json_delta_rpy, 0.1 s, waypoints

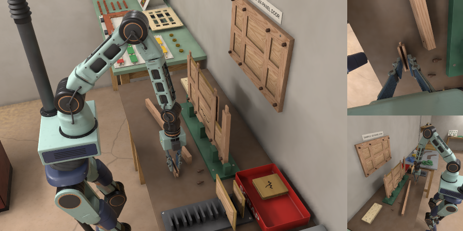R 384 -93 819, -1 -2 -100, 100 10 -1, 18. Base. Camera 199 -1180 1953, 14 77 -62, 98 -21 -5

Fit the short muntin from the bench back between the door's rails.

{"arm": {"position": {"x": 0.0, "y": 0.0, "z": 30.0}, "rotation": {"roll": 0.0, "pitch": -0.1, "yaw": -0.5}, "grip": 0.00}, "base": {"forward": 0.4, "left": 0.5, "turn_left": 0.0}}
